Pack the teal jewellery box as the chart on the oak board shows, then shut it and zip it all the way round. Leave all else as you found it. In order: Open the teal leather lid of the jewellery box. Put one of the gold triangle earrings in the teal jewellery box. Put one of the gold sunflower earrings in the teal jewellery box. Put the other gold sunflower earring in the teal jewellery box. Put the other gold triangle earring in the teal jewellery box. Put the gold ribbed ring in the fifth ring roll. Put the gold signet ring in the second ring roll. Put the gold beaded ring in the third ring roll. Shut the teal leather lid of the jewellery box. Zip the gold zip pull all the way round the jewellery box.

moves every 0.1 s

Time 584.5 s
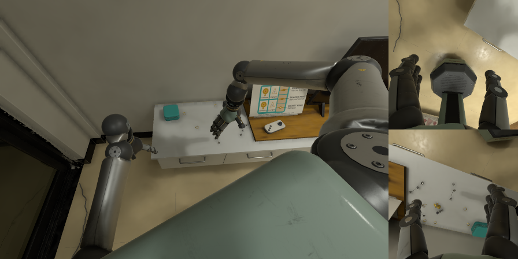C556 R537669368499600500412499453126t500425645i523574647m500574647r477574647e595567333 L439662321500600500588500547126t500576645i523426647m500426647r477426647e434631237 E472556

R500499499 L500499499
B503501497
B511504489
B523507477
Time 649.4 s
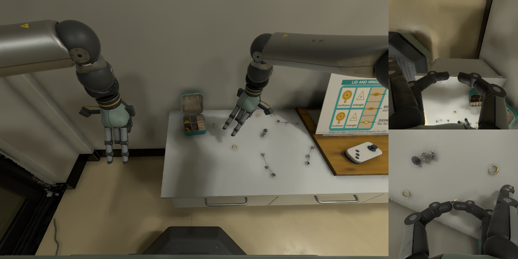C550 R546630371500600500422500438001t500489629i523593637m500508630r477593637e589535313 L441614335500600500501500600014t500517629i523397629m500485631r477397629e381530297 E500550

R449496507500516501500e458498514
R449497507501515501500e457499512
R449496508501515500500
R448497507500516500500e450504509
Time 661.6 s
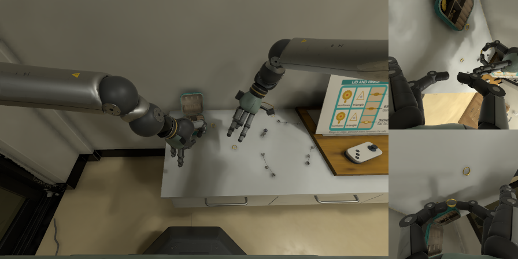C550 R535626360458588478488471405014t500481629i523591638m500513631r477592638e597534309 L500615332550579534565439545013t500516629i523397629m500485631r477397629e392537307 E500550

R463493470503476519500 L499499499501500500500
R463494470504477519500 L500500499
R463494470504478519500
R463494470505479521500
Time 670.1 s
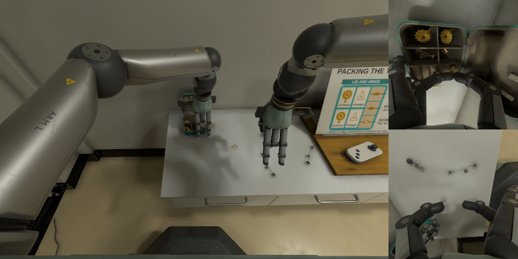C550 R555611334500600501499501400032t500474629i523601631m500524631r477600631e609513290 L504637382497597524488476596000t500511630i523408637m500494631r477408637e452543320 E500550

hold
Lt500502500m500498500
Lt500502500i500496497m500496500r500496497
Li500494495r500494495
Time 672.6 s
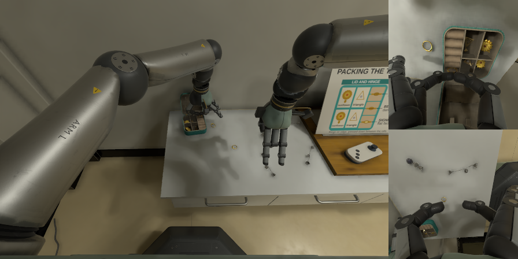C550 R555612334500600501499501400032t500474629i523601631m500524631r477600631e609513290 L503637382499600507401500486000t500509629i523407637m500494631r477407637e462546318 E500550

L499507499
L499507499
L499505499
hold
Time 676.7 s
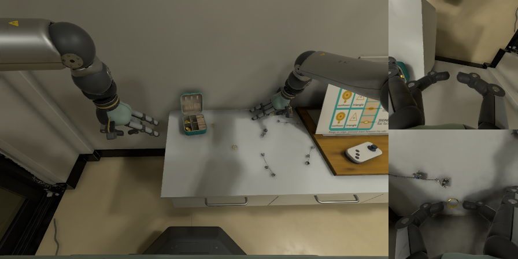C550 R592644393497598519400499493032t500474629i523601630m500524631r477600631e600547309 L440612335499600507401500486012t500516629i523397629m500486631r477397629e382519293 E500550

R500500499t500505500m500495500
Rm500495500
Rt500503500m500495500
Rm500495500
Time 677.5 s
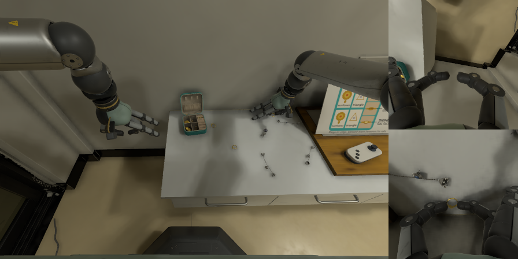C550 R592644393498598519400499493016t500481630i523601630m500514631r477600632e600547309 L440612335499600507401500486012t500516629i523397629m500486631r477397629e382519293 E500550

Rt500500499i500501499m500498499
Rt500501498i500499501m500497497r500500499
Ri500497502r500499501
Ri500496503m500497498r500498501
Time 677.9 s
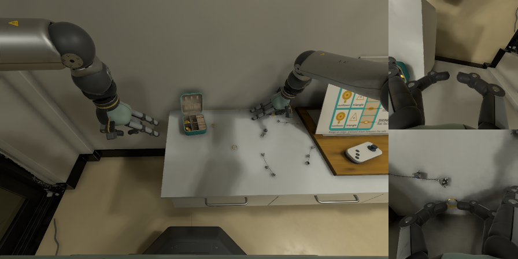C550 R592644393498598519400499493016t500481629i523601631m500514630r477597634e600547309 L440612335499600507401500486012t500516629i523397629m500486631r477397629e382519293 E500550

Ri500496504r500499500
hold
Ri500496503r500495503
R501500499 L502499499501503500500
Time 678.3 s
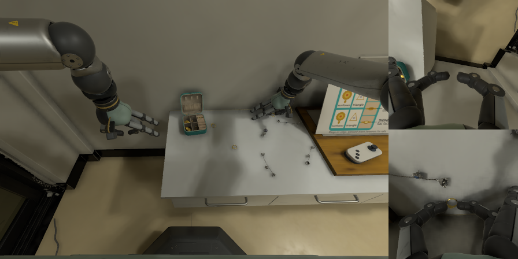C550 R592644393497598519400499493016t500481629i523601631m500514630r477594635e600547309 L440612335499600507401500486012t500516629i523397629m500486631r477397629e382519293 E500550

R500496498 L512498497503518498500e502497499
R500491498i500494505r500498502 L523496496505533497500
R501484497i500494505 L529495495506540497500
R498478494500498500500i500494504 L530496495508541497500
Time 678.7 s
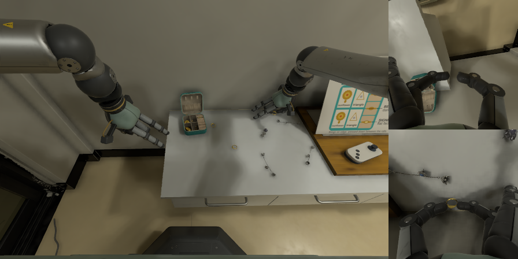C550 R592641393498598519400500493016t500481629i523596635m500514630r477592637e601545308 L449611334507599512404504526012t500516629i523397629m500486631r477397629e382518292 E500550

R484477486497486502500 L530496495509541497500e501499500
R469481477494473504500 L529496496510540498500e502498501
R461485474494466506500 L529497496512541499500e502500502
R460489473495466507500 L529497495513540500500
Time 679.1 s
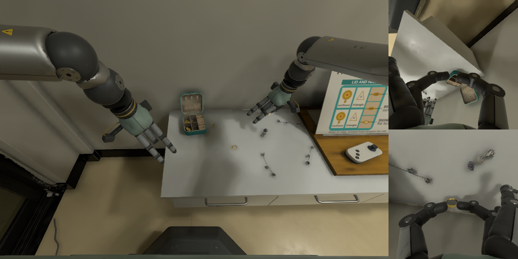C550 R580632384488599511409493460016t500481629i523591637m500514630r477591638e603538306 L462610332520596519437498578012t500516629i523397629m500486631r477397629e382517292 E500550

R459491473496466509500 L529497496515539500500
R458491472497466510500e494491502 L529497496516539501500
R458491473498466511500 L529498496517538502500
R459492473499466512500 L530499496518538502500e507501507
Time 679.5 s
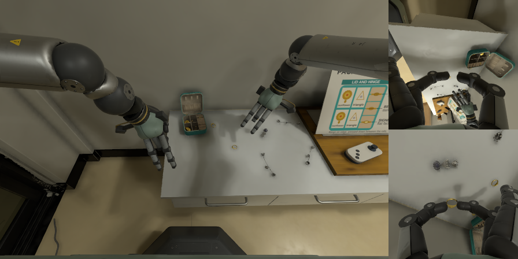C550 R560628371471596494448479417016t500481629i523591637m500514630r477591638e602534306 L477608331534590526498473596012t500516629i523397629m500486631r477397629e384518295 E500550

R459493473501467514500 L530500496519537503500
R458493473502468515500 L529499497520536504500
R458493473503469516500 L529501497522535504500
R458494474504469517500 L528503498522534504500
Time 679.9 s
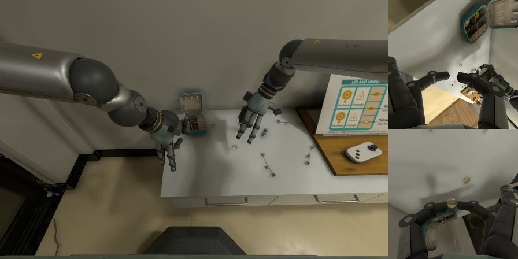C550 R543626360458589482491477403016t500481629i523591637m500514630r477591638e602533306 L488609330543584532542450576012t500516629i523397629m500486631r477397629e388519299 E500550

R458494473506470518500 L524505499520529504500e509508510
R458494473507471519500 L519507502516522504500
R458494473508471520500 L515512504509512502500
R458494473508472521500 L512515507503504500500
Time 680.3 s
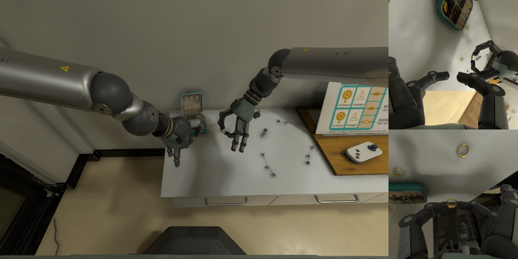C550 R522623347445577467545494411016t500481629i523591637m500514630r477591638e600535307 L498613331551579535565439545012t500516629i523397629m500486631r477397629e393523304 E500550

R458495473509474522500e495508505 L507510505
R459494474510476523500 L502503501
R465495477509480520500
R473497483507486516500
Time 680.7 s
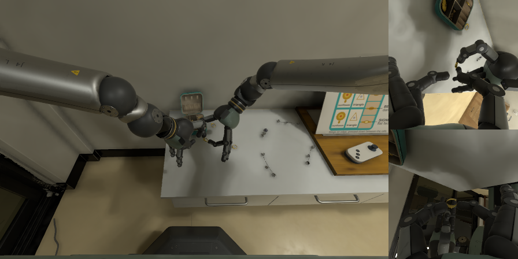C550 R506621336437564456570523432016t500481629i523591637m500514630r477591638e598538309 L499615332551579535565438544012t500516629i523397629m500486631r477397629e395525306 E500550

R486498491504493509500
R496499496
hold
R500499500500500500500
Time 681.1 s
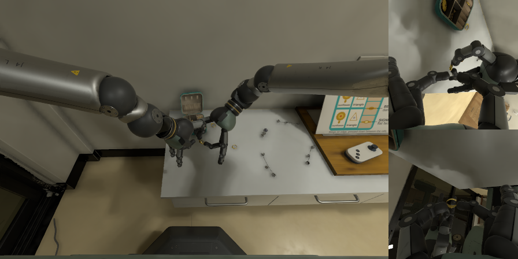C550 R503620335435561455571528435016t500481629i523592637m500514630r477591638e598540309 L499615332551579535565438544012t500516629i523397629m500486631r477397629e395525306 E500550

hold
L500500499
L500504498
L500509498
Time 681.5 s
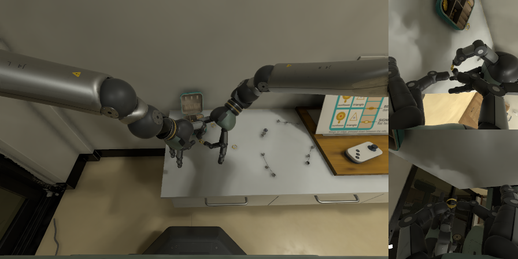C550 R503620335435561455571528435016t500481629i523592637m500514630r477591638e598540310 L499616332551579535565438544012t500516629i523397629m500486631r477397629e395526306 E500550

L502510500
L504509502
L506508503
L505507503
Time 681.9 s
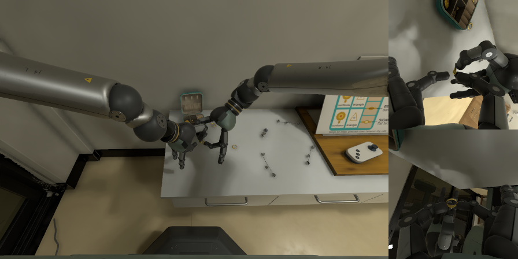C550 R503620335435561455571528435016t500481629i523592637m500514630r477591638e598540310 L501620333551579535565438544012t500516629i523397629m500486631r477397629e397529308 E500550

L503504502
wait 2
Lt500498500m500502500
Lt500494500m500505500
hold
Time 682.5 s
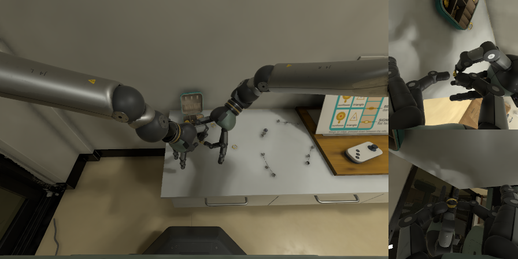C550 R503620335435561455571528435016t500481629i523592637m500514630r477591638e598540309 L502621333551579535565438544009t500514629i523397629m500487631r477397629e398530309 E500550

Lm500505500
Lt500499500m500505500
Lt500502500m500505500
Lt500500499m500501499
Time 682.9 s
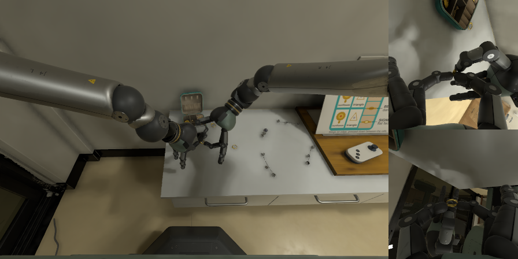C550 R503620335435561455571528435016t500481629i523592637m500514630r477591638e598540310 L502621333551579535565438544001t500511629i523397629m500493631r477397629e398530309 E500550

Lt500499498i500504504m500501498r500504504
Lt500497499i500506505m500502498r500506505
Li500506505r500506505
Li500505504
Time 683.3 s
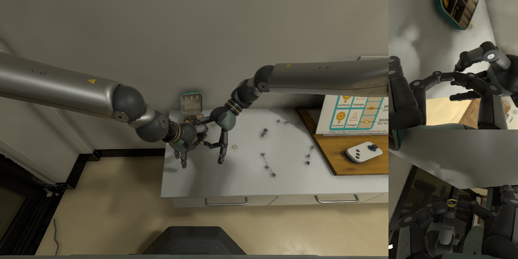C550 R503620335435561455571528435016t500481629i523592637m500514630r477591638e598540310 L502621333551579535565438544000t500510628i523402633m500494629r477402633e398530309 E500550

Rt500501500i500499501m500498499 Li500505504r500505504
Ri500499500m500499500 Li500505503r500505504
Rt500499500i500500499m500501500
Ri500501500 Li500502501r500502501
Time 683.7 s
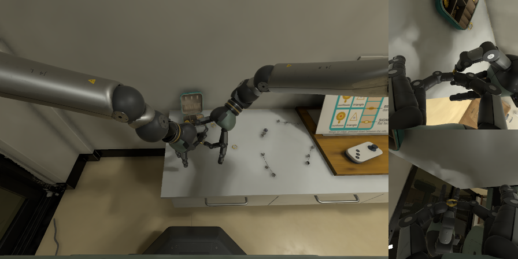C550 R503620335435561455571528435016t500480629i523590638m500514630r477591638e598540310 L502621333551579535565438544000t500510628i523408637m500494629r477407637e398530309 E500550

Rt500498500m500502500 Li500501501
Rt500496500i500505497m500506500r500505497
Rt500498500i500506495r500508494 Lr500501501
Rt500499500i500508494r500508493 Lr500501501
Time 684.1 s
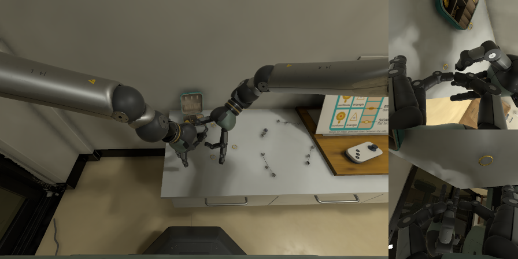C550 R503620335435561455571528435023t500478629i523595635m500518630r477595635e598540309 L502621333551579535565438544000t500510628i523409638m500494629r477408637e398530309 E500550

Ri500507495r500506495
Rr500505496
Ri500502498
hold
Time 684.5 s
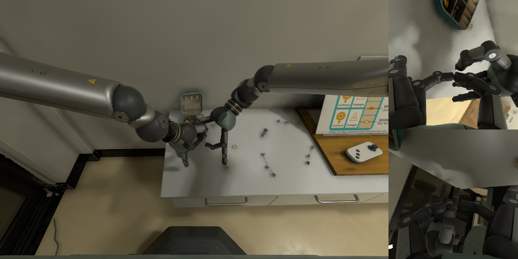C550 R503620335435561455571528435025t500478629i523601631m500520630r477602630e598540309 L502621333551579535565438544000t500510628i523409638m500494629r477409638e398530309 E500550

Ri500503497
hold
hold
R509491505t500497500m500504500
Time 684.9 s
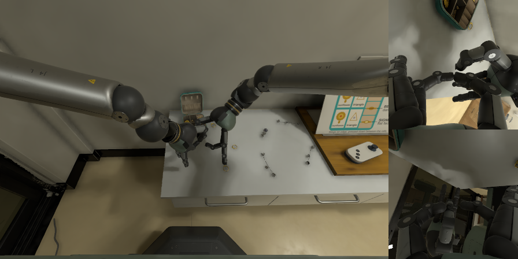C550 R503620335435561455571528435025t500478629i523600631m500520630r477602629e598540309 L502621333551579535565438544000t500510628i523409638m500494629r477409638e398530309 E500550

R520483511500501498500t500496500 L500499501499499500500
R531482509500508486500m500504500 L502501512491491502500m500501500
R539486502499515474500 L504503523483482503500i500499499r500499499
R545489498499520469500 L504503528480478505500e535491513
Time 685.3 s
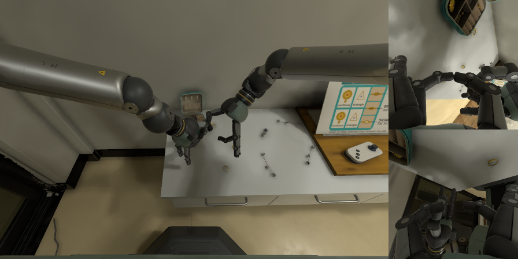C550 R516614339443573462567514427032t500474629i523600631m500524631r477602629e602530305 L502622339545584531559447560000t500510628i523409638m500494630r477409638e403528311 E500550

R546492495500523469500 L504504529481477506500e537493513
R546494493503524470500 L504505529482476506500e538497512
R546496493505525470500e510483484 L504506528483475507500
R546496493507526472500 L504506528485475508500i500499500
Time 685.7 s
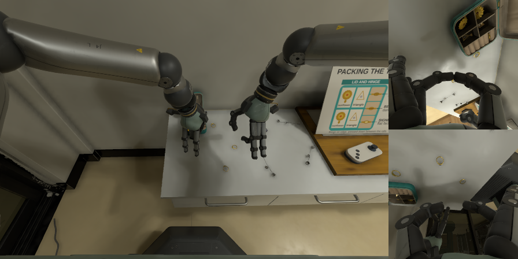C550 R537612337470594481537493407033t500474629i523600631m500524631r477602629e607519296 L504625351527595518536473589000t500510628i523408637m500494630r477408637e420526316 E500550

R544496492508526474500 L504507528486475509500
R538497493508523479500 L504508527487474510500
R529498495508518484500 L504510526489474510500i500499499
R516499497505510491500 L503510521492478509500i500498498
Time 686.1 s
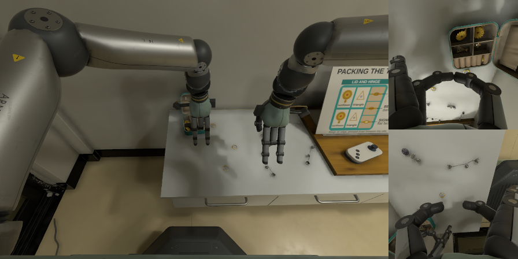C550 R554612335497600499502499400033t500474629i523600631m500524631r477602629e610515291 L505629363508600505501495600000t500510628i523407637m500494630r477408637e442531319 E500550

R504499498 L501510514494483508500
L501505507497491504500i500501500
hold
hold
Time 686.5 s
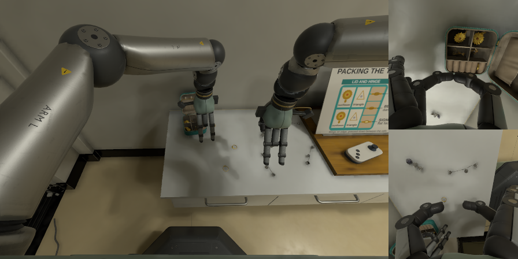C550 R555612334499600500499500400033t500474629i523600631m500524631r477602629e610514290 L505632367500600499485501599000t500510628i523406636m500494630r477408637e454535319 E500550

hold
R487508494500515499500
R473516488500531499500
R468519486500536499500e483508520 L499500499
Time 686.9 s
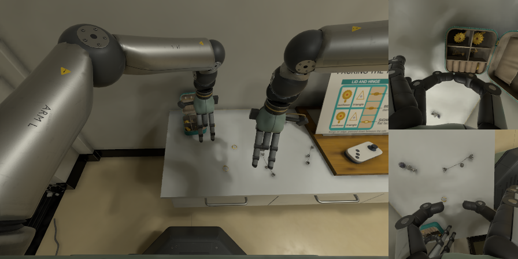C550 R550615332500600500476500403033t500474629i523600631m500524631r477602629e607516294 L505632367500600500486500599000t500510628i523408637m500494630r477408637e454535319 E500550

R469518486500536500500e482508519
R469519486500537500500
R469520487501537500500
R470520486501537500500
